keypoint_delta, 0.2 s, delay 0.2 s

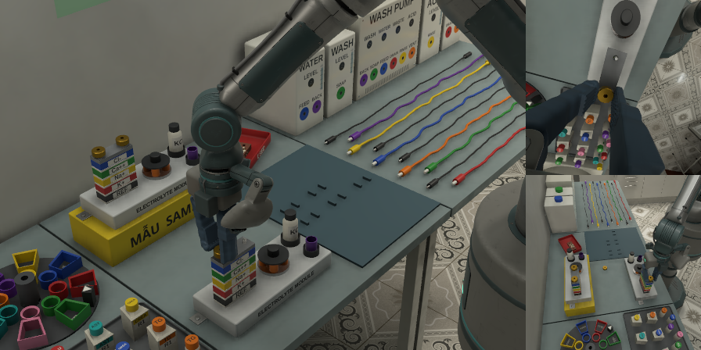R -78 791 972, 1 100 -1, 74 -2 -68, 24. Base. Camera 943, -1 55 84, 100 2 0

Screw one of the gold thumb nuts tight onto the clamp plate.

R501500500504500496497500503 B500500500
